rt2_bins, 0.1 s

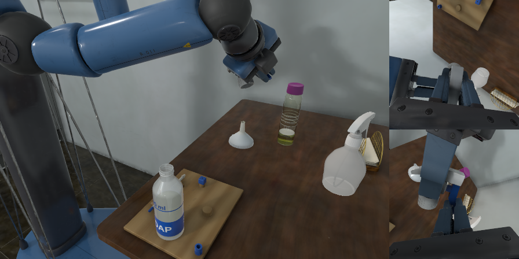R 586 183 295, 10 82 -57, 44 47 76, 9. L 531 188 291, 53 -40 -74, -5 86 -51, 21. Base. Camera 721 -364 444, -44 77 -47, 87 49 0

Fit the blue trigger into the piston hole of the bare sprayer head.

0 126 127 127 128 128 128 255 128 128 128 128 128 128 255 128 128 128
